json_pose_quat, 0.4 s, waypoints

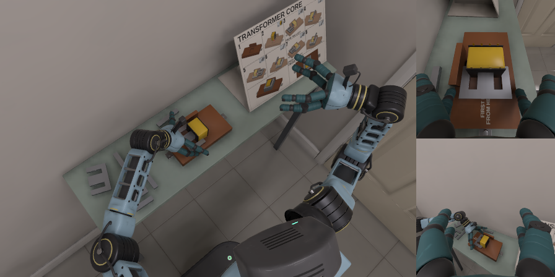R 345 -343 416, 85 50 -15, 50 -86 -5, 112, tips 19 -66 131, 19 66 131, -19 66 131, -19 -66 131. L 523 -165 49, 0 -68 -73, -100 0 0, 112, tips 19 92 115, 19 -93 115, -19 -63 131, -19 63 131. Base. Camera 141 153 1075, 29 -32 -90, -64 -77 7
{"right": {"position": [0.345, -0.343, 0.416], "rotation": [0.186, -0.737, -0.182, -0.624], "gripper": 0.112, "thumb": [0.019, -0.066, 0.131], "index": [0.019, 0.066, 0.131], "middle": [-0.019, 0.066, 0.131], "ring": [-0.019, -0.066, 0.131]}, "left": {"position": [0.523, -0.165, 0.049], "rotation": [0.260, 0.659, -0.656, 0.261], "gripper": 0.112, "thumb": [0.019, 0.092, 0.115], "index": [0.019, -0.093, 0.115], "middle": [-0.019, -0.063, 0.131], "ring": [-0.019, 0.063, 0.131]}, "base": [0.000, 0.000, 0.000]}

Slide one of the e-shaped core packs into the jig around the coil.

{"right": {"rotation": [0.186, -0.736, -0.183, -0.624]}, "left": {"position": [0.522, -0.145, 0.051], "index": [0.019, -0.093, 0.114], "middle": [-0.019, -0.063, 0.130]}}
